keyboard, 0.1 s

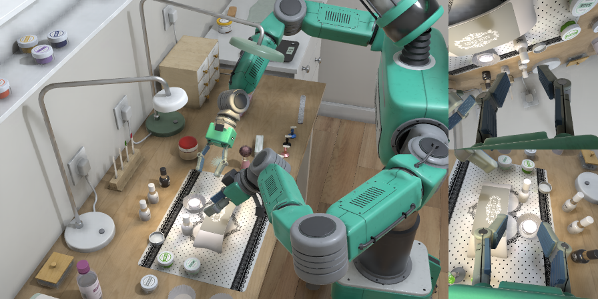R -80 1004 1119, -35 57 -74, -90 0 43, 45. L -66 997 974, -68 72 15, -31 -10 -94, 42. Base. Camera 1121, -2 64 77, 100 4 0

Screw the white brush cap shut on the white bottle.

esc
